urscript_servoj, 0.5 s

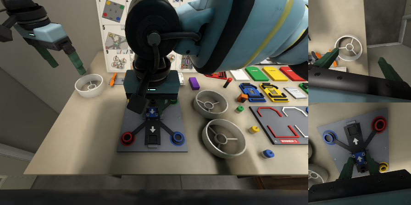R joints 138 14 -85 108 -76 93 -85, 409 6 54, -1 1 -100, 0 100 1, 35. L joints 147 48 -97 92 105 -99 24, 550 291 101, 0 0 -100, 34 94 0, 110. Torso joints 275. Base. Head 0 52. Camera 228 0 319, 62 0 -79, 0 -100 0
servoj([2.4012, 0.2431, -1.4842, 1.8820, -1.3217, 1.6283, -1.4821]) # right
rq_move(175) # right
servoj([2.5740, 0.8424, -1.6871, 1.6023, 1.8384, -1.7343, 0.4246]) # left
rq_move(1) # left
set_torso([0.275])
set_base([0.000, 0.000, 0.0000])
set_head([0.0017, 0.9064])

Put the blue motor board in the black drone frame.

servoj([2.3816, 0.2500, -1.4978, 1.8913, -1.3444, 1.6165, -1.4923]) # right
rq_move(255) # right
